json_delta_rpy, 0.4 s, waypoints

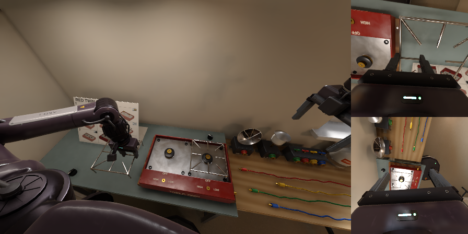R 489 -270 417, 0 0 -100, -90 -44 0, 110. L 317 344 148, 0 0 -100, -24 97 0, 55. Base. Camera 131 31 695, 66 26 -70, 36 -93 0

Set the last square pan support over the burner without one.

{"right": {"position": {"x": -0.1, "y": -0.7, "z": -0.1}, "rotation": {"roll": 0.1, "pitch": 0.0, "yaw": 0.0}}, "left": {"position": {"x": 70.2, "y": -123.1, "z": 0.7}, "rotation": {"roll": -0.3, "pitch": -0.1, "yaw": -0.9}, "grip": 0.39}, "base": {"forward": 0.0, "left": 0.1, "turn_left": 0.0}}
